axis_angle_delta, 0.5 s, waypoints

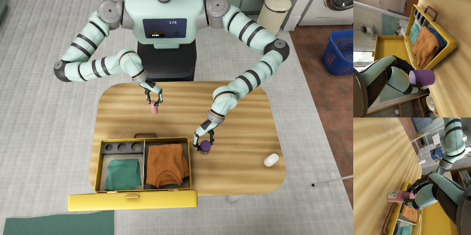R 444 -53 164, 35 -11 -93, 29 96 0, 13, tips 13 25 104, 18 52 104, 4 50 105. L 630 152 147, 49 20 -85, -37 93 1, 37, tips 13 -16 104, 17 -65 105, 3 -65 105. Base. Camera 937 28 981, -46 2 -89, 2 100 1

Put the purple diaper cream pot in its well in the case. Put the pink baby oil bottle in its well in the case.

right position: 4.8 -7.0 0.1; rotation: -0.16 -0.15 -0.98 0.8; gripper: 0.0; thumb: 0.0 1.2 -0.3; index: 0.0 -0.6 -0.2; middle: 0.0 -0.5 -0.2
left position: -2.3 -8.8 0.0; rotation: -0.06 -0.05 -1.00 3.8; gripper: 2.2; thumb: 0.0 -1.3 -0.2; index: 0.0 1.0 -0.1; middle: 0.1 0.4 -0.1
base: 0.0 0.0 0.0
